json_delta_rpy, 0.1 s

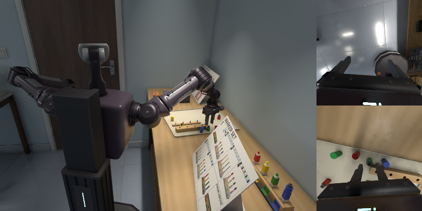R 504 -546 65, 0 0 -100, -66 75 0, 38. L 404 380 4, 0 0 -100, 0 -100 0, 110. Base. Camera -693 -389 706, 90 15 -41, 17 -98 2

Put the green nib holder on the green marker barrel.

{"right": {"position": {"x": 0.2, "y": 0.1, "z": -3.3}}}
